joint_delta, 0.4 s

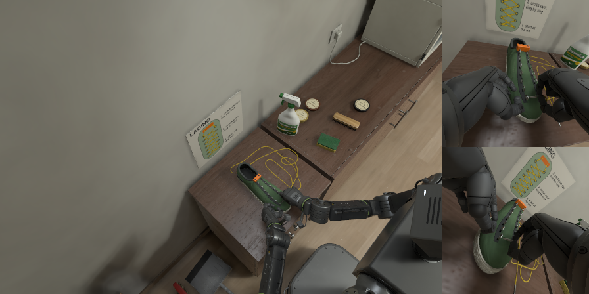R joints 7 9 -49 113 -33 -77 52, 454 -15 75, 32 -4 -95, 95 -4 32, 0, tips 15 32 90, 16 44 92, 6 37 57, -8 35 51, -18 34 46. L joints 27 44 -63 114 18 -38 103, 455 36 78, 2 -77 -63, -98 -15 15, 5, tips 14 -27 90, 15 -52 91, 6 -37 62, -8 -34 55, -18 -33 50. Torso joints 779. Base. Camera 256 398 1295, 41 -29 -86, -71 -70 -10

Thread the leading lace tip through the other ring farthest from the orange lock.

R492502508496510533526500t501503498i500498499m500500500r500500499l500500500 L462489522504428508515499t500499500i500500500m500500500r500500500l500501500 B500500500
